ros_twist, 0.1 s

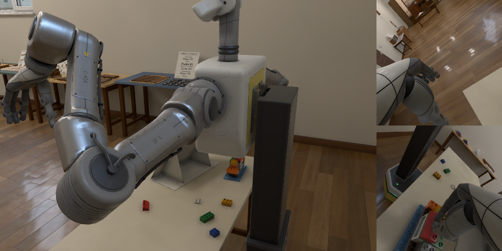R 165 -658 125, 10 0 -99, 5 100 1, 0, tips 17 42 132, 18 57 133, 7 47 76, -11 44 67. L 403 447 667, 0 0 -100, -100 0 0, 104, tips 9 10 133, 25 -112 135, 6 -113 135, -11 -113 131. Base. Camera -240 974 917, 38 -86 -34, -92 -40 -2

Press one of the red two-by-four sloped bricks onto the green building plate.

right_twist: {linear: {x: -0.001, y: 0.003, z: 0.041}, angular: {x: 0.00, y: 0.00, z: 0.00}}
right_gripper: {position: 0.007}
right_thumb: {thumb_x: 0.000, thumb_y: 0.000, thumb_z: 0.000}
right_index: {index_x: 0.000, index_y: 0.000, index_z: 0.000}
right_middle: {middle_x: 0.000, middle_y: 0.000, middle_z: 0.000}
right_ring: {ring_x: 0.000, ring_y: 0.000, ring_z: 0.000}
left_twist: {linear: {x: 0.000, y: 0.003, z: -0.001}, angular: {x: 0.00, y: 0.00, z: 0.00}}
left_gripper: {position: 0.104}
left_thumb: {thumb_x: 0.000, thumb_y: 0.000, thumb_z: 0.000}
left_index: {index_x: 0.000, index_y: 0.000, index_z: 0.000}
left_middle: {middle_x: 0.000, middle_y: 0.000, middle_z: 0.000}
left_ring: {ring_x: 0.000, ring_y: 0.000, ring_z: 0.000}
cmd_vel: {linear: {x: 0.000, y: 0.000}, angular: {z: 0.00}}
